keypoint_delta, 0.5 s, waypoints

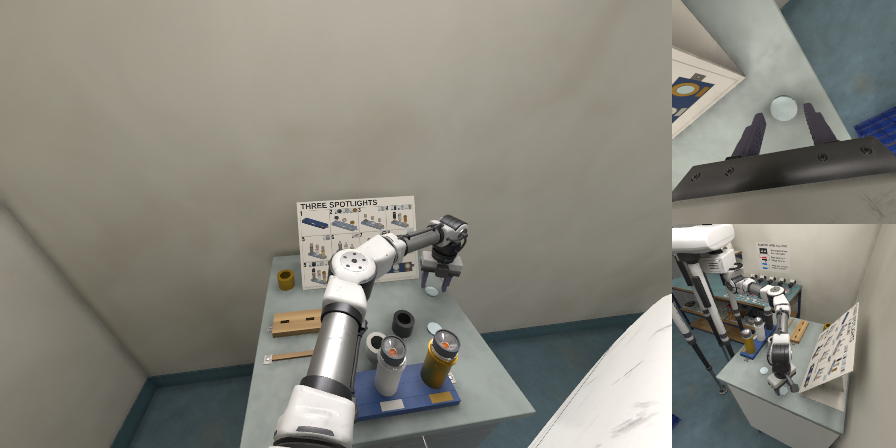R 325 558 535, 0 100 0, 97 0 -26, 54. Base. Camera 1487, 0 51 86, 100 0 0

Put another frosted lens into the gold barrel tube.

R500518499539500492461500512 B500500500
